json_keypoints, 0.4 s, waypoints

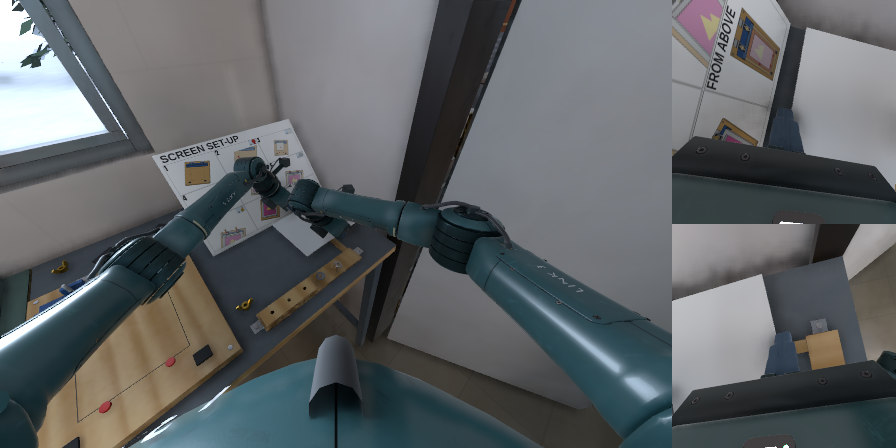R 569 -15 43, 33 -38 -86, -74 -67 1, 0. L 682 137 43, 35 -35 -87, -72 -69 -1, 0. Base. Head 0 43. Camera 113 0 506, 73 0 -68, 0 -100 0
{"right": {"points": [529.0, 30.5, 146.3, 576.3, -8.3, 42.6, 561.6, -21.8, 42.9]}, "left": {"points": [639.9, 179.2, 147.3, 674.4, 130.4, 42.8, 688.9, 144.1, 43.1]}, "base": [0.0, 0.0, 0.000], "head": [0.000, 0.750]}

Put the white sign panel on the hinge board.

{"right": {"points": [493.3, 18.9, 199.0, 547.3, -11.1, 95.6, 534.8, -26.8, 95.6]}, "left": {"points": [580.8, 174.8, 198.8, 621.3, 129.4, 94.9, 633.7, 145.1, 94.8]}, "base": [-0.2, 0.1, 0.000]}
